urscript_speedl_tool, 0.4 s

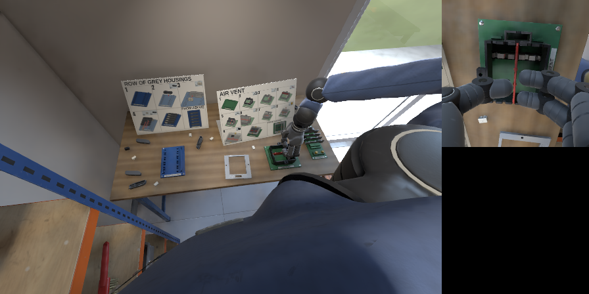R 325 790 485, -1 100 1, 13 1 -99, 6, tips 0 -15 159, 15 13 160, -15 13 160. Camera 1720, 0 85 53, 100 0 0

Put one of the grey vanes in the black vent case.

speedl(in_tool([0.144, -0.037, -0.033, 0.11, 0.00, 0.00]), a=5)
rq_move(244)
set_thumb([0.000, 0.000, 0.000])
set_index([0.000, 0.000, 0.000])
set_middle([0.000, 0.000, 0.000])
